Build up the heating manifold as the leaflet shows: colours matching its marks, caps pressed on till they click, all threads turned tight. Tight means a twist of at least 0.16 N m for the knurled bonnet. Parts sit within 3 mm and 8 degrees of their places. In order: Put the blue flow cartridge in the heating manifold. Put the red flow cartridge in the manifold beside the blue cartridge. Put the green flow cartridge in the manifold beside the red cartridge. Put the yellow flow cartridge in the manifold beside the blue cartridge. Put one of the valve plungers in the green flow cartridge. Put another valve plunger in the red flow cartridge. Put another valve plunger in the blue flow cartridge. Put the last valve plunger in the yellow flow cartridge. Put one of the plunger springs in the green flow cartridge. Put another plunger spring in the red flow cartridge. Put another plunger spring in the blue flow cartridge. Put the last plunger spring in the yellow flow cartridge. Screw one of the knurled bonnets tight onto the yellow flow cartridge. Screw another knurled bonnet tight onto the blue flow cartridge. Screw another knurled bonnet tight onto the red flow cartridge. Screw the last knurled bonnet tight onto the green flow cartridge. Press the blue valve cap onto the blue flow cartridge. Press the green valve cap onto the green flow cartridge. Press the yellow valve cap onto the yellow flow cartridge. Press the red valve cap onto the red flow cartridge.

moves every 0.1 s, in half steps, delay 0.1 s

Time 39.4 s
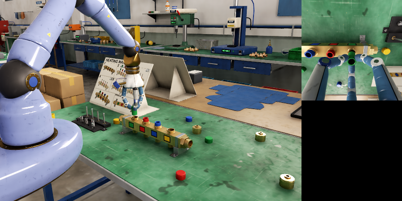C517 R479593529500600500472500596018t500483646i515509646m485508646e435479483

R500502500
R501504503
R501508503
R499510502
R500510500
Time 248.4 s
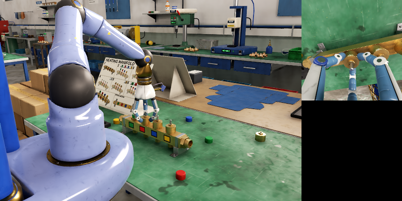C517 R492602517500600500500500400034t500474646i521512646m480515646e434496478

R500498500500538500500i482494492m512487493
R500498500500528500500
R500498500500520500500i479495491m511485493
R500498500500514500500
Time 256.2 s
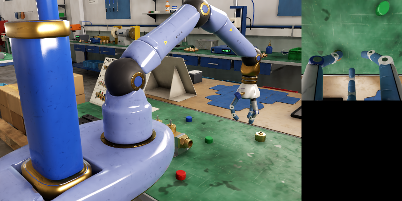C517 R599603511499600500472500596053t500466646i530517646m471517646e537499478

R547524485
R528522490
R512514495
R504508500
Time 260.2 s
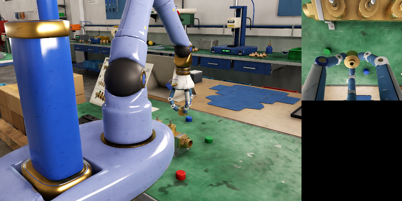C517 R529593521501600501472500596034t500476646i522512646m478513646e496471477

R399476518
R399476518
R399474518
R400476516
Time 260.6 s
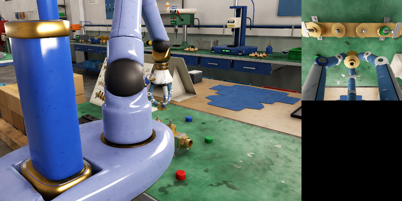C517 R507587525500600501472500596034t500476646i522512646m478513646e485467473

R402478517
R404482518
R417504514
R440526510e468514521
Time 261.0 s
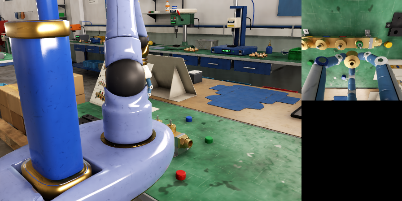C517 R486584528500600501472500596034t500476646i522513646m478513646e476465470

R467534507
R486530501
R498520499m514490493
R500510500
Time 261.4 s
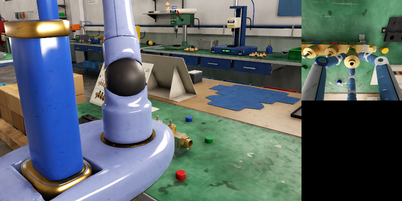C517 R479591529500600500472500596034t500476646i522512646m478513646e472468474

hold
hold
hold
R502502501
R502506501
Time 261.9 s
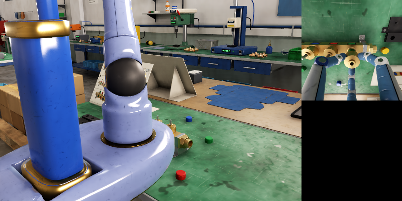C517 R479591530500600500472499596034t500476646i522513646m478512646e472469475

R502508501
R500508500
R500508500
R500508500
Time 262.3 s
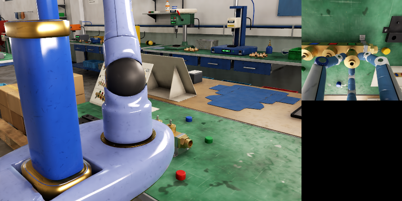C517 R479593530500600500472500596034t500476646i522513646m478512646e472470476

R500510500
R500510500
R501510498
R500510500
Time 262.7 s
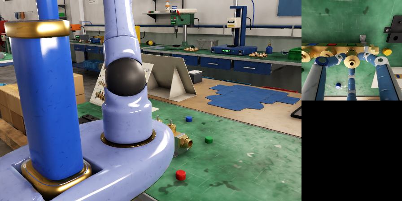C517 R479596530500600500472500596034t500476646i522513646m478512646e472471478

R500510500
R500508500
R500508500
R500510500
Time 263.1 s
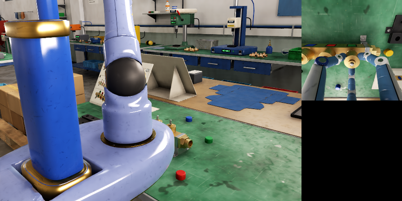C517 R479598530500600500472499596034t500476646i522513646m478512646e472472479

R500510500
R500510500
R502508501
R500498500
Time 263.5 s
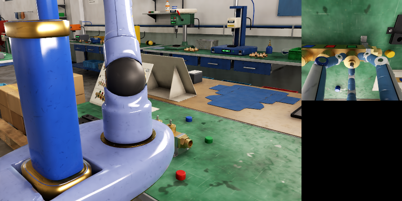C517 R479600530500600500472500596033t500476646i522512646m478512646e472473481

hold
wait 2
R502500501
hold
R502500501500506500500
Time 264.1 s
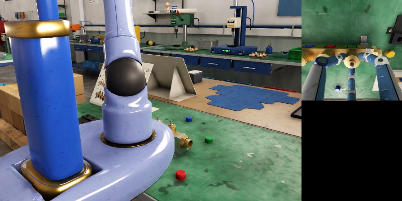C517 R479600530500600500472500596033t500476646i522512646m478512646e472473481

R502500501500534500500
R502500501500564500500
R500500500500586500500
R499500502501596498500
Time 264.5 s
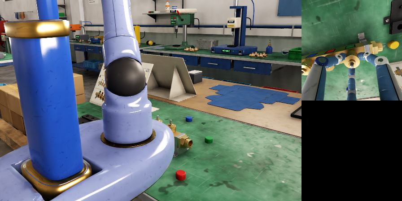C517 R479600530500600500504500600033t500476646i522512646m479512646e470473481

R499500502501600498500
R499500502500600500500
R501500503500600500500e462512500
R501500503501600498500
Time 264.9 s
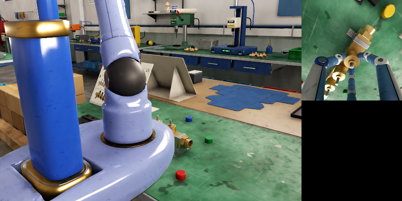C517 R479600530500600500571500570033t500476646i522512646m478512646e463475481

R501500503501598498500
R501500503500598500500
R501500503500600500500i487491494m516492493
R501500503501600498500
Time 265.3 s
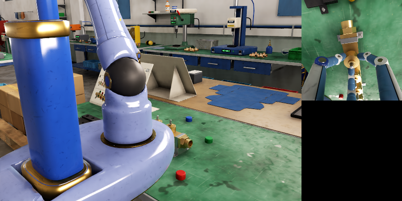C517 R479600530499600500600501503033t500476646i521512646m477512646e456477481

R501500503501600498500e457520499
R501498503501600498500
R501500503501598498500
R503500504500600500500
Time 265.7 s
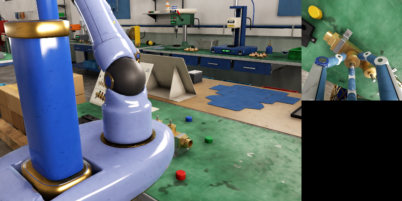C517 R479600530500600500575500434034t500476646i522512646m478513646e447481480

R503498504500598500500m516489492
R503500504501592498500
R503500504501558498500e475518500
hold
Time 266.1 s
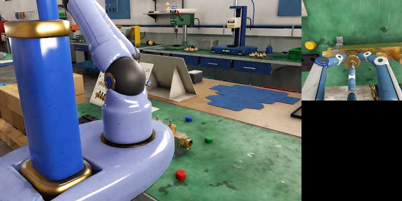C517 R479600530500600500516500401033t500477646i522513646m478514646e441486480

hold
Rt500511495i485490493m515488492
R500500500500500500500
hold
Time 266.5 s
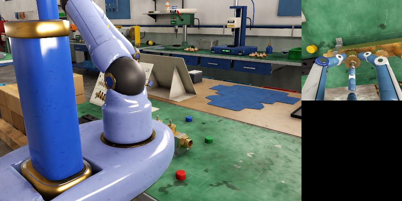C517 R479600530500600500512500401033t500477646i522513646m478514646e439487480

hold
hold
R500500500500500500500
hold
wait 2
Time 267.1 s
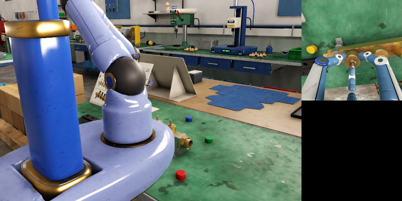C517 R479600530500600500511500401033t500477646i522513646m478513646e439487480

Rt500510496i485491493
R502500501500494500500t500505498i493496497m507495497
R503500504500488500500t500499500i500500501m500500501
R503500504500476500500i501500500m499500500
R502500501500460500500t500498500i502500500m499500500
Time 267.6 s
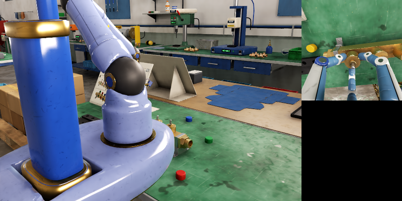C517 R479600530500600500517500401036t500476646i523514647m476515647e440486480

R501500498500434500500t500497500i502500499m500500499
R501500498500410500500t500496500i503501499m499502499
R501500498500398500500m499502499
R501500498500398500500t500498500m499502499e530482500
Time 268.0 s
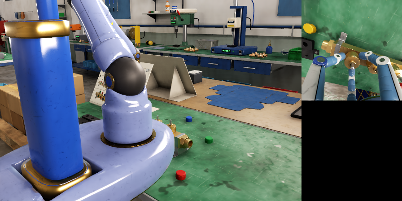C517 R479600530500600500565500424042t500473646i525515646m474515646e445483481

R499500497500398500500t500498500i501500501m500501500
R499500497498398499500t500498500
R501498498500398500500i500500501m500499501
R501498498499398502500t500498500
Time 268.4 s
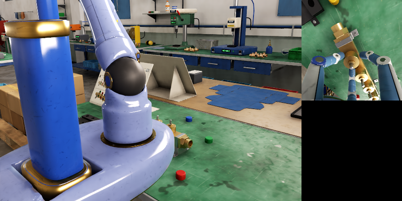C517 R479600530501600500600499492045t500470646i527515647m473517646e452479481

R501500498499400502500
R499500502500400500500
R500500500500398500500
R500498500500398500500e530492500
